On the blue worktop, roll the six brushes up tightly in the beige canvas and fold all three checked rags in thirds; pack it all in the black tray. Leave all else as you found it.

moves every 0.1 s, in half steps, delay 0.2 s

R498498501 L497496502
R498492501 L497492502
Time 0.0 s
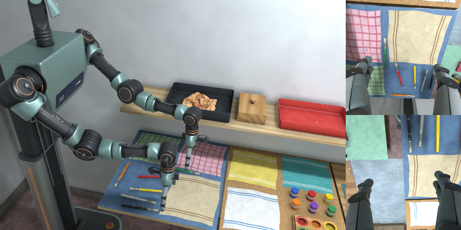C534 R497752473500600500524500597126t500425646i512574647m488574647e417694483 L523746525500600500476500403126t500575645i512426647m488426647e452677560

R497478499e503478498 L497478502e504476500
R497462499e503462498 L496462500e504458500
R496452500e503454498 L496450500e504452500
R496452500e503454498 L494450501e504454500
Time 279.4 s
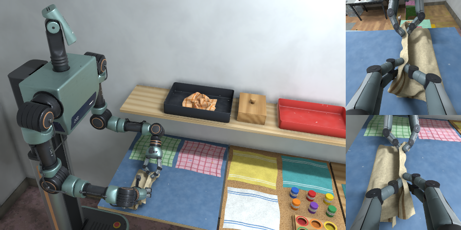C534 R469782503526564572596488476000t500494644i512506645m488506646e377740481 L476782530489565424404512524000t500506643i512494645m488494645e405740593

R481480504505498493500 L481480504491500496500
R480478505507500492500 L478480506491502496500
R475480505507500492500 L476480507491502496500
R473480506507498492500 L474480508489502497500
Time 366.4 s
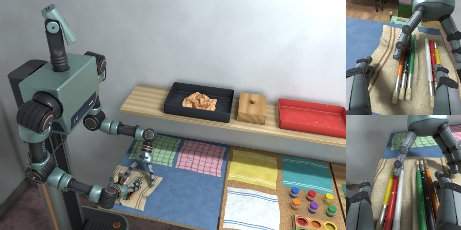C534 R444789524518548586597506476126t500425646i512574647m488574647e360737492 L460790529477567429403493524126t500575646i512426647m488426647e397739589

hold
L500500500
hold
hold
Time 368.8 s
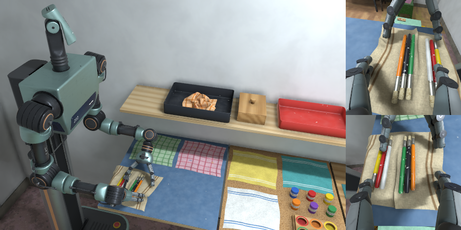C534 R449790505510574567597508477126t500425646i512574647m488574647e366739486 L461790529477567429403493524126t500575646i512426647m488425647e398739589

R510500497
R514500496
R515500498
R514500496m500501500
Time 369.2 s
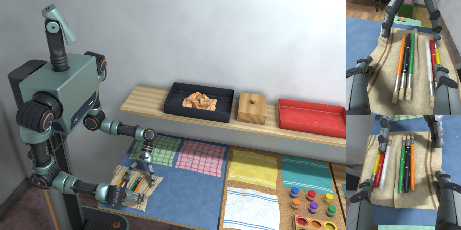C534 R450790505510574566597508476126t500425646i512574647m488574647e368739485 L461790529477567429403493524126t500575646i512426647m488426646e398739589

R512500497 L496498500497500499500
R506500499500500500500 L495494499496500498500
R501496502502500496500 L494490494495500496500m500501501
R499490505505500493500 L493490492493498495500m500499500
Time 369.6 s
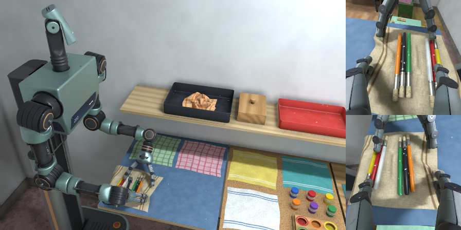C534 R453790504510574566597508476126t500425646i512574647m488574647e371739485 L460790529478566429403494524126t500575646i512426647m488427646e397739590

R496488509507500492500 L491494492490498499500m500499500
R494488513508502491500 L491496492489500502500
R495492515511502491500 L490498490490500503500
R494496517513500495500 L489500488490500503500
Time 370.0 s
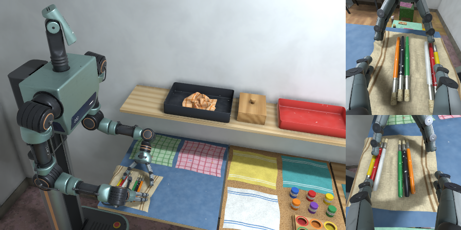C534 R453789505514571569597504476126t500425646i512574647m488574647e368739485 L459789527479562425403497524126t500575646i512426647m488426647e395739590

R491500521512500497500 L488502486490500503500
R489500525512500497500 L490502490492500502500
R486500531513500495500 L493502495497500502500
R485500534516500495500 L495502499500500504500
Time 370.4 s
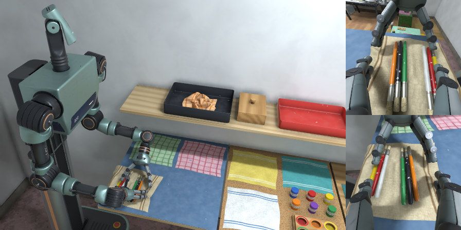C534 R452788509517564575597503476126t500425646i512574647m488574647e366739485 L457789524478556420403496524126t500575646i512426647m488426647e394739590

R483500538516500495500 L497504499
R484500537516500495500 L499506498502500503500
R489500525
R495500507504502500500 L498500501501500502500
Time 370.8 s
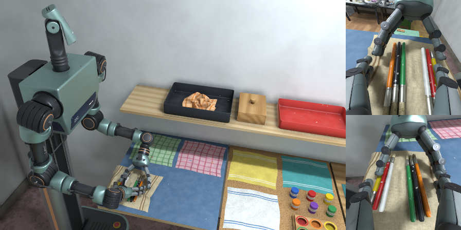C534 R449788517519554582597502476126t500425646i512574647m488574647e363738489 L456790523476556420403494524126t500575646i512426647m488426647e395739589

hold
R497498499500500500500
R498498501
R498502504501500502500
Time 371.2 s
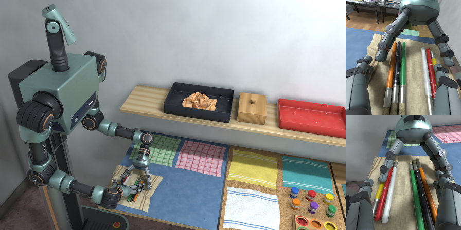C534 R448788519520551583597502476126t500425646i512574647m488574647e362738489 L456790523476556421403492524126t500575646i512426647m488426647e395739589

R497506506503500505500
R496506505503500505500
R496504505502500503500 Lm500501500
R493500504
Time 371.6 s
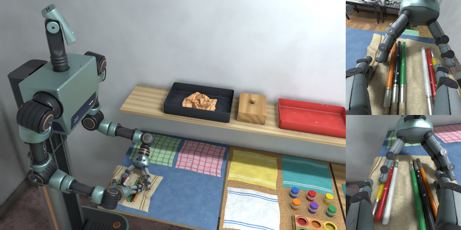C534 R448789520518551584597505476126t500425646i512574647m488574647e363738490 L456790523476556421403493524126t500575646i512426647m488426647e395739589

R491498505
R491498505
R491498505
R490500506
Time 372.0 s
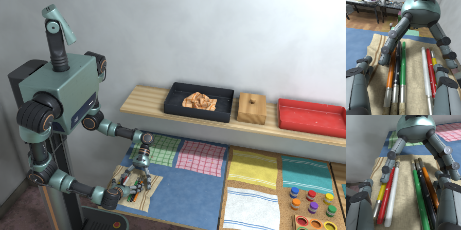C534 R446789521518550585597506476126t500425646i512574647m488574647e362738490 L456790523476556421403493524126t500575646i512426647m488426646e395739589

R490500506 Lm500501501
R489498504502500499500m500499500
R489498504
R487500505
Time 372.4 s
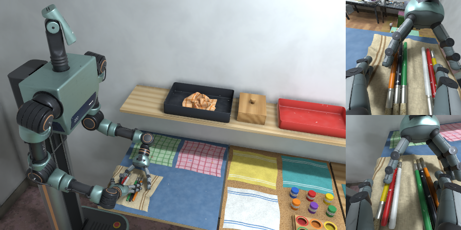C534 R444789522518550585597506476126t500425646i512574647m488575647e360737491 L456790523476556421403493524126t500575646i512426647m488426646e395739589

R488500507503500501500
R488498507
R488498507502500499500
R487500505502500499500
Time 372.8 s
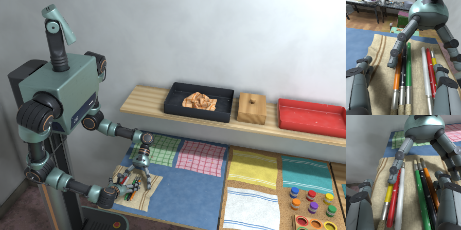C534 R442789523518549585597506476126t500425646i512574647m488574647e358737492 L456790524476556421403493524126t500575646i512426647m488426647e395739589

R485500506502500499500 Lm500502500
R485498506503500498500
R486498508
R485500506503500501500
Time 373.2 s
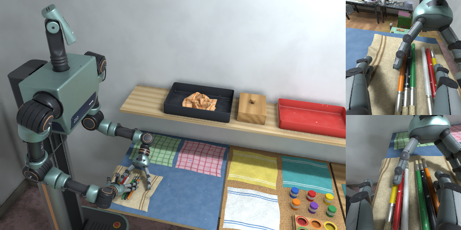C534 R439789525518548586597506476126t500425646i512574647m488574647e355736493 L456790523476556421403493524126t500575646i512426647m488426647e395739589

R485500506503500501500 Lm500501501
R489500504
R495498503502500499500
hold
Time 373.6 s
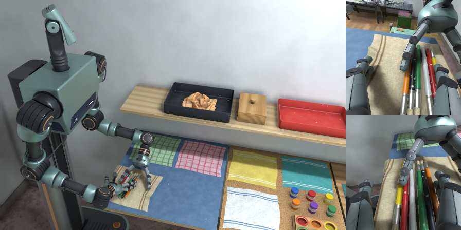C534 R436790526519546587597506476126t500425646i512574647m488574647e353735494 L456790523476556421403493524126t500575646i512426647m488426646e395739589

hold
R496500500
R492500502
R490498506
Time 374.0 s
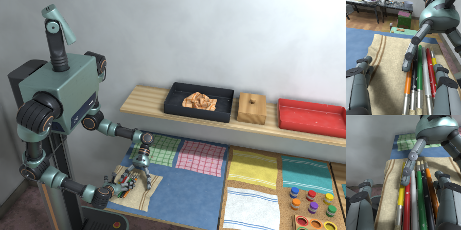C534 R436789526519545587597506476126t500425646i512574647m488574647e353735494 L456790524476556421403493524126t500575646i512426647m488426647e395739589

R490498506502500499500
R490500506
R489500504
R490500503
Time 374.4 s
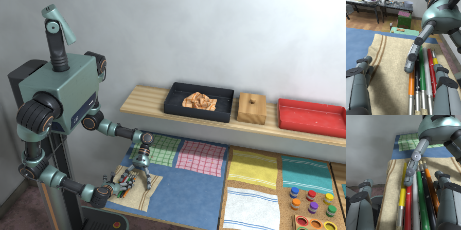C534 R434789527519545587597506476126t500425646i512574647m488574646e351734495 L456790524476556421403493524126t500575646i512426647m488426647e395739589

R490500503502500499500
hold
Lm500501500
hold
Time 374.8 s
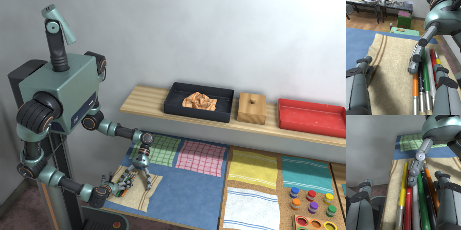C534 R432789528519544588597506476126t500425646i512574647m488574646e350734495 L456790524476556421403493524126t500575646i512426647m488426647e395739589

hold
R503496498497500499500t500503501i500498501m500498501 L497494502499500498500
R506494494t500506502i500496502m500495502 L494488506500500496500
R504494491495500499500t500507502i500495502m500494502 L493488508500500493500
R503496489494500497500t500504501i500497501m500497501 L490490510501500495500
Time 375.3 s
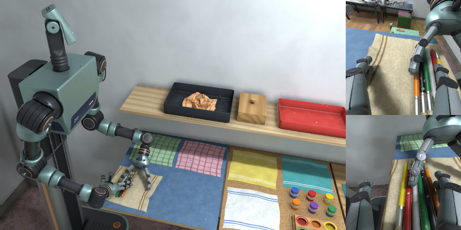C534 R433789528519545587597505476126t500426646i512573647m488573647e350734495 L456790524477556421403494524126t500575646i512426647m488427647e394739590

R502496487492500498500t500499499i500501499m500502499 L487492514504500495500
R502496483491500501500t500499499i500500499m500501499 L483496519505500497500t500499500
R500496479488500500500t500498498i500501499 L480498525507500496500i500501500
R500496477486500499500t500501498i500498499m500497499 L479496531509500495500t500498500
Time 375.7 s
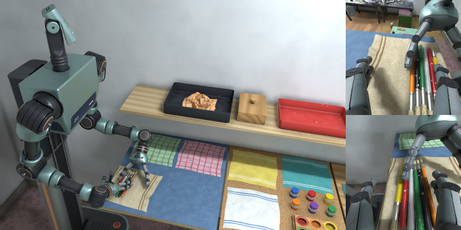C534 R434789525520549585597503476123t500430647i512570648m488570648e350734494 L454788527479559422403497524126t500575646i512426647m488427647e390738591

R499498478485500502500t500503499i500498499m500497499 L479496531509500495500t500497501i500503501m500503501
R499498478485500502500t500504499i500497499m500497499 L477498532510500497500t500497500i500503500m500503500
R500500479487498501500t500504500i500497500m500496500 L481500527510500497500t500498501i500501501m500502501
R499500482488498500500t500503500i500496500m500495500 L484500521509500495500t500496501i500503501m500503501
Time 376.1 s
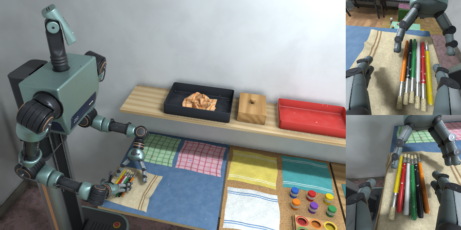C534 R434788520519558579597501476119t500432646i512568647m488567647e349734493 L449788533481564426403499524126t500573646i512428647m488428647e383737595

R501500486490500499500t500503500i500496500m500495500 L488500516507500496500t500497499i500503499m500504499
R501500490492500498500i500496500m500496500 L493500511505500497500t500493499i500507499m500507499
R500500493492500498500t500502500i500496500m500497500 L493502508502502496500t500499499i500498499m500499499
R501500495494500497500t500502500i500496500m500496500 L493502508501502495500t500496501i500502501m500502501
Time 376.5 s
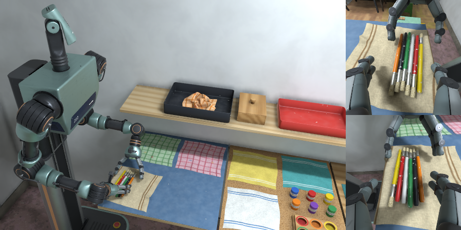C534 R434789516519564574597499476109t500436646i512563647m488562647e348734493 L446788538483569430403500523118t500568646i512432648m488433647e380736597

R501502495494500497500t500503500i500496500 L493502508503500494500t500498500i500504500m500504500
R501502495495500496500t500503500i500496500m500497500 L492504507503498494500t500494500i500509500m500509500
R500502496495502496500t500503500m500498500 L493504504501500495500t500498499i500508499m500503499
R501502497t500501500i500501500m500499500 L495504503499500494500t500498499i500502499m500503499
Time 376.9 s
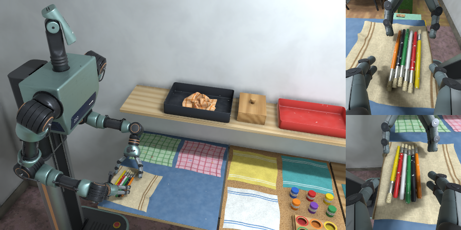C534 R435789514521567571597495477102t500439646i512559647m488558647e348733493 L445789540486571431403504524110t500564646i512436648m488437647e377735598

R500502500498500497500t500503500i500498500m500497500 L497502502500500496500i500502499m500502499
Rt500502500i500499500m500499500 Lt500498500m500503500
R498500501500500500500t500502500i500498500m500498500 Lt500499500i500501500m500501500
R500498500t500499500i500501500m500501500 L500500500t500496501i500504501m500504501
